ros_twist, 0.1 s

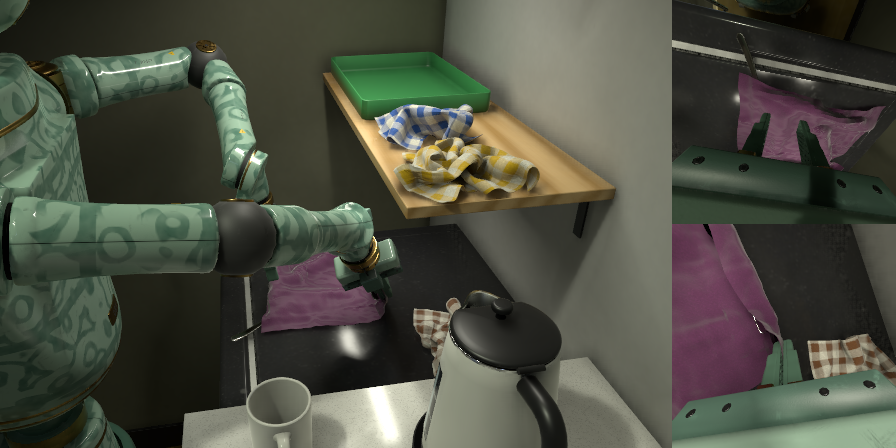R 616 72 46, 43 28 -86, 90 -21 38, 2. L 410 134 92, 15 2 -99, 8 100 4, 38. Base. Camera 348 -768 679, 18 86 -48, 98 -21 -1

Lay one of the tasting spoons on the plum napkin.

right_twist: {linear: {x: 0.000, y: 0.000, z: 0.000}, angular: {x: 0.00, y: 0.00, z: 0.00}}
right_gripper: {position: 0.000}
left_twist: {linear: {x: -0.060, y: -0.066, z: -0.018}, angular: {x: -0.06, y: 0.02, z: 0.55}}
left_gripper: {position: 0.038}
cmd_vel: {linear: {x: 0.000, y: 0.000}, angular: {z: 0.00}}
